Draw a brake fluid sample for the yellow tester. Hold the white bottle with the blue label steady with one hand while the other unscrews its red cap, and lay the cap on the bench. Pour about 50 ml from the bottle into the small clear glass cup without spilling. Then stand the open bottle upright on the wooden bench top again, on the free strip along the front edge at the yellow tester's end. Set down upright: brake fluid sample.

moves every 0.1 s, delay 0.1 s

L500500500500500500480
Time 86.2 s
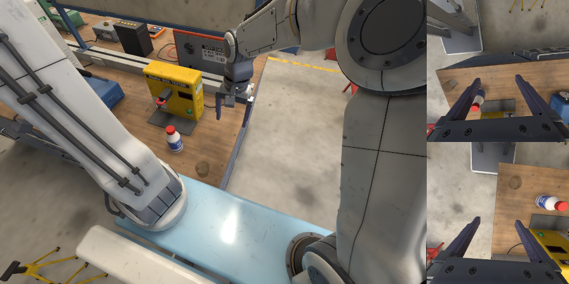C557 R513614343500600500407500536080e536516283 L404615324500600500407500537080e449506288

R497503501498502502500 L505500503500504500500
R491509502495505506500 L511501508500510500500
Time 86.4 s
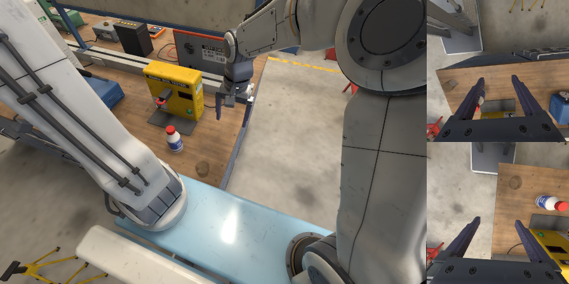C557 R512614343500600500407500536080e536516283 L404615324500600500407500537060e449506289

R484516505492509510500 L521503515500518500500
R479523507489512514500 L528504521500524500500
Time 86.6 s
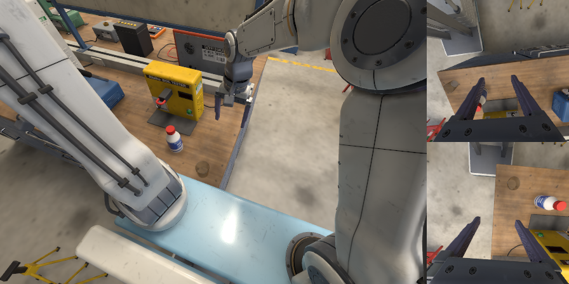C557 R510617344495600496409497540080e535518286 L406615326500600500411500545060e450506289

R474527508487514517500 L534506524500530500500
R473529509486515519500 L538507527500533500500
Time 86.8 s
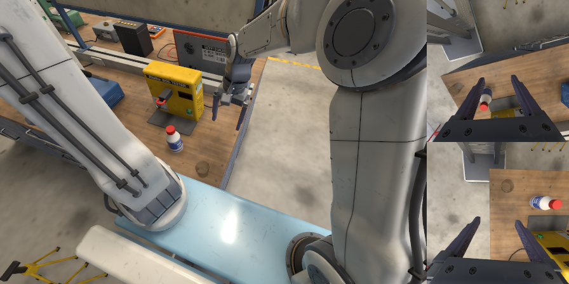C557 R506621345486598489412492548080e535522291 L412616330500600500419500558060e452506290

R472529510485515519500 L540508528500534500500
R472528511485515519500 L541509528500535499500
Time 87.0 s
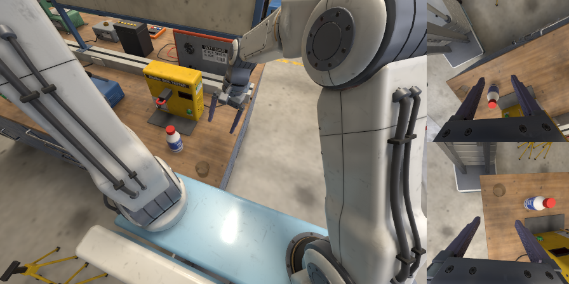C557 R502626347474595483418488556080e535527297 L418617335499600499432500573060e453506291

R472529511485516519500 L540510528500535499500
R472528511485516519500 L539512528501536499500
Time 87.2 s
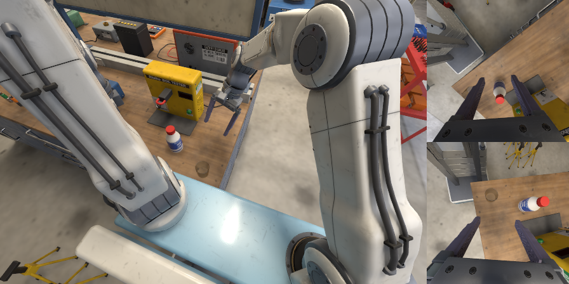C557 R497631349462590478425484564080e536533304 L425619339500600499448500585060e454506294

R472528511485516519500 L539513528501537499500
R473527512486516519500 L538514527501537500500
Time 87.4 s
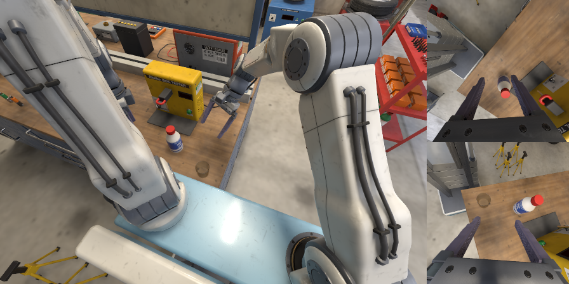C557 R492635350451583474433483572080e536539309 L431621344500600500467500594060e455507297

R472527512486516519500 L536514525500537500500
R473526512486516519500 L533515524500537500500
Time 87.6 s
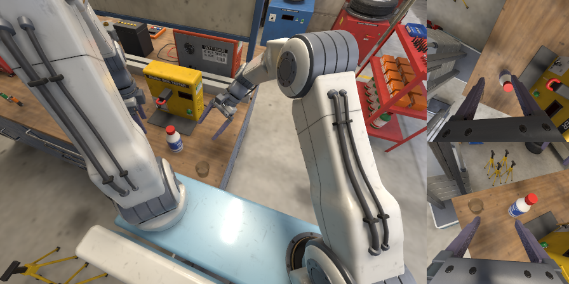C557 R488640352440575472442482579080e537546313 L438623348499600500488500599060e456508300

R472525512485515519500 L530516521500537499500
R472524512485515519500 L527517520500537499500
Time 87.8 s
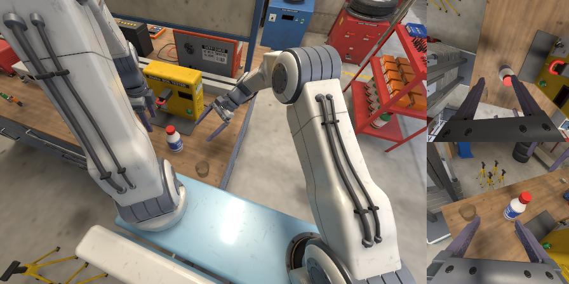C557 R483644354430565472451484586080e538554317 L443626352499600499509501600060e457509304

R472524512485516519500 L524517517501537499500
R472523512486516519500 L521518514501537500500
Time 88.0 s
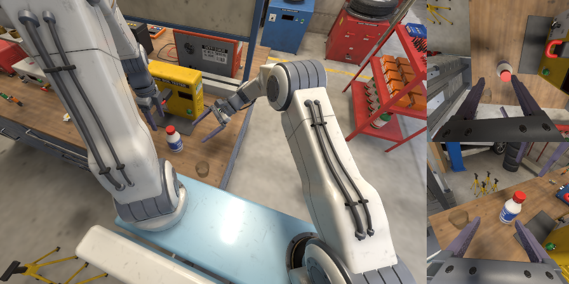C557 R478648356421555473460487591080e538563321 L447629355500600499530501595060e458510308

R472522511486516518500 L516517511501536500500
R473520510486515518500 L511516508500533500500
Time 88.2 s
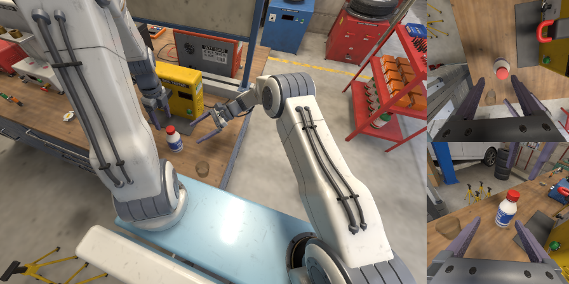C557 R474652358413544477470491595080e538571323 L450632357500600500550500587060e459512311

R476517508487513516500 L507514505500528500500
R481513506490511513500 L504511503500522500500
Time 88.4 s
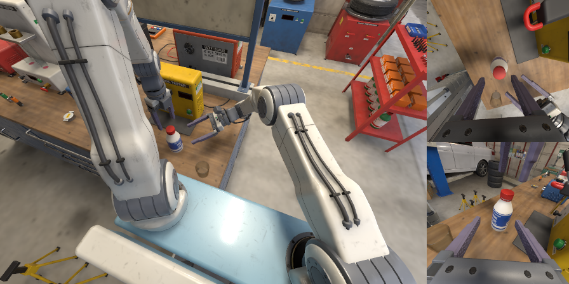C557 R469655360408534481478496597080e537579323 L451635358500600500564500577060e459513314

R488508504494507508500 L502507501500514500500
R494504502497504504500
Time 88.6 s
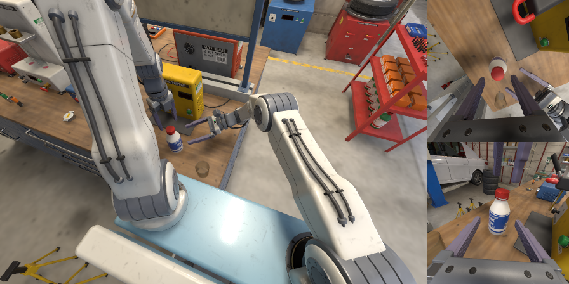C557 R467657361405527484483499599080e536584324 L452636359499600500572500570060e459514315

hold
hold
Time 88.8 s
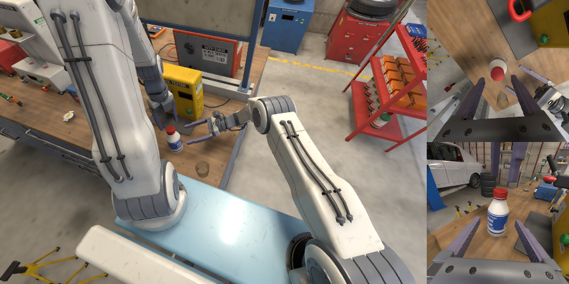C557 R466657361405526485485500599080e536585324 L452636359500600500573500568060e459514315

R498500500
R492502499
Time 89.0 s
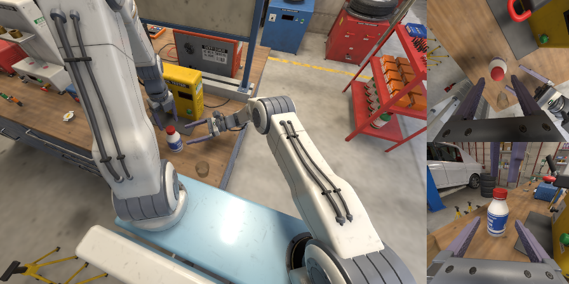C557 R466657361405526485485500599080e536585324 L452636359500600500573500568060e459514315

R484504498
R474507497
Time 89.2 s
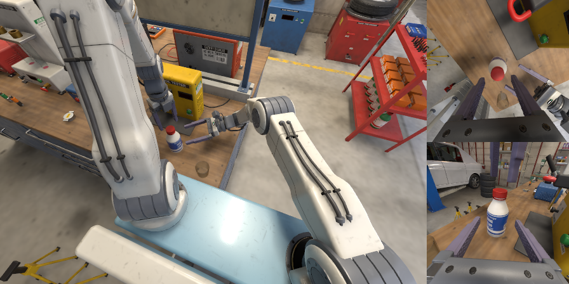C557 R464658361405526485485500599080e535585323 L452636359500600500573500568060e459514315

R467510496
R463511495
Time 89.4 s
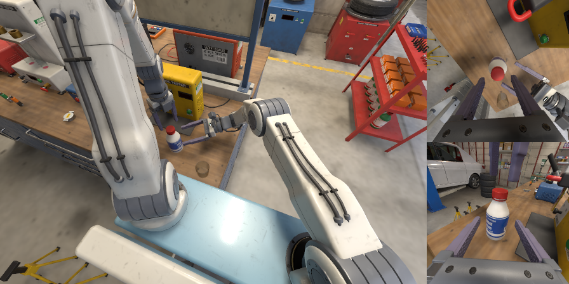C557 R459659360405526485484500599080e532587323 L452636359500600500573500568060e459514315

R462510494500501500500
R467509495 L500500500
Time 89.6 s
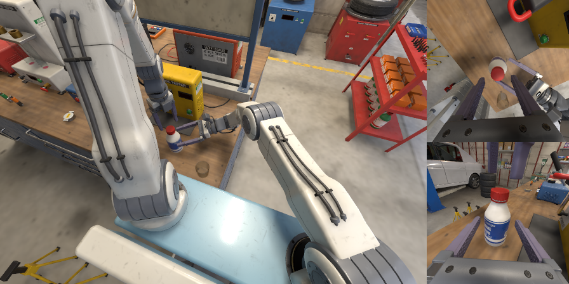C557 R453661359405526485485500599080e528590322 L452636359500600500573500568060e459514315

R473507496
R481505497
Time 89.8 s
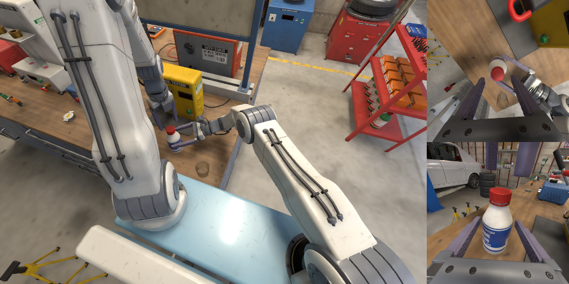C557 R448662359404526486485500599080e525592321 L452636359500600500573500568060e459514315

R487503498
hold
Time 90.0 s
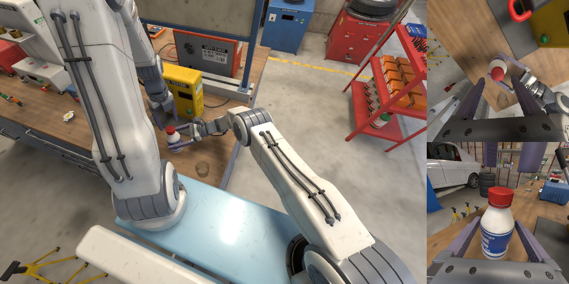C557 R445663358404526486485500599080e523593320 L452636359500600500573500568060e459514315

hold
hold
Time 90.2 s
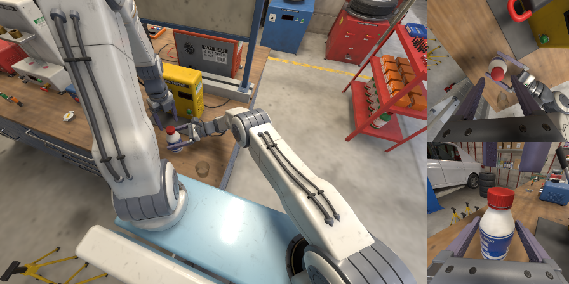C557 R444663358404526486485500599080e523593320 L452636359500600500573500568060e459514315

hold
R500500500500500500494 L500504500
L500508501
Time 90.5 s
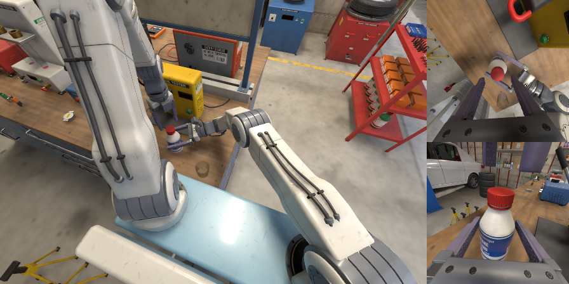C557 R444663358404526486485500599078e523593320 L452637359500600500573500568060e459514316

L500514501500501499500
R500500499500500500494 L499517501
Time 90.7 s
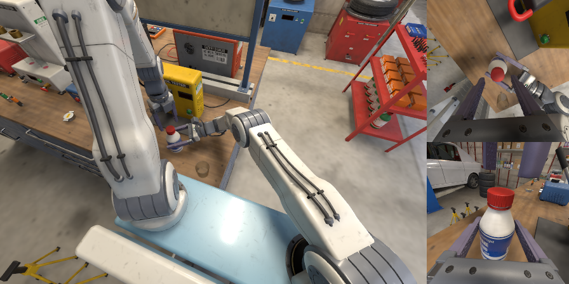C557 R444663358404526486485500599074e523593320 L452639359500600500573500568060e459515317

L499519500
R500500500500500500494 L500518500
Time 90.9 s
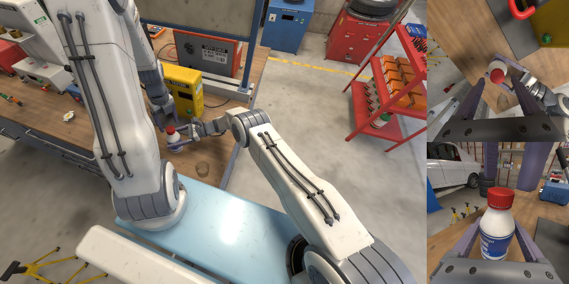C557 R444663358404526486485500599068e523593320 L452642359500600500574500568060e458516320

L500515500
R500500500500500500494 L500511500
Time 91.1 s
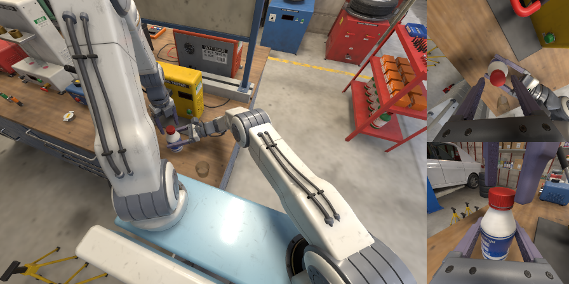C557 R444663358404526486485500599064e523593320 L452645359500600500574500568060e457518322

L500507500
R500500500
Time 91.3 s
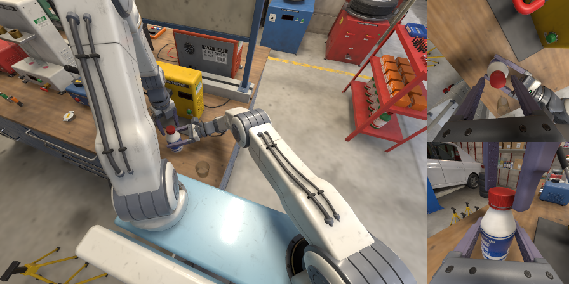C557 R444663358404526486485500599064e523593320 L452646359500600500574500568060e457519323

hold
hold
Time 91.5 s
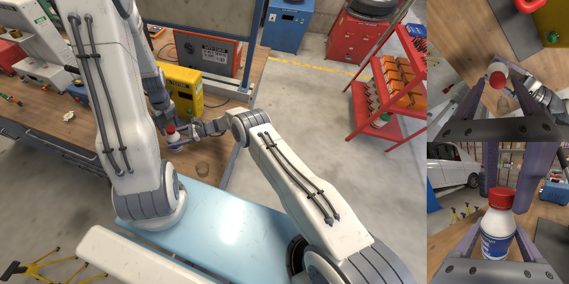C557 R444663358404526486485500599064e523593320 L452646359500600500574500568060e457519323

L500500500500500500460
L500500500500500500460
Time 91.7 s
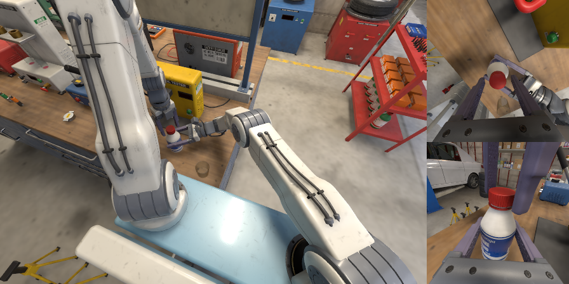C557 R444663358404526486485500599064e523593320 L452646359500600500574500568045e457519323

L500500500500500500460
L500500500500500500490
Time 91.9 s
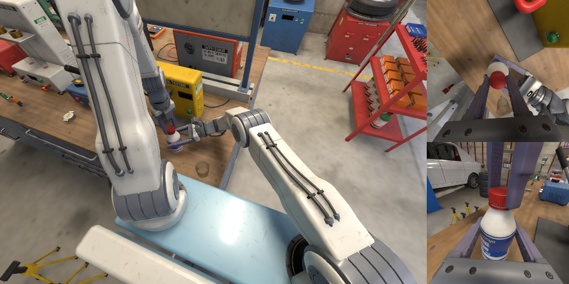C557 R444663358404526486485500599064e523593320 L452646359500600500574500568036e457519323

L500500500500498500490
L500500500500486500490
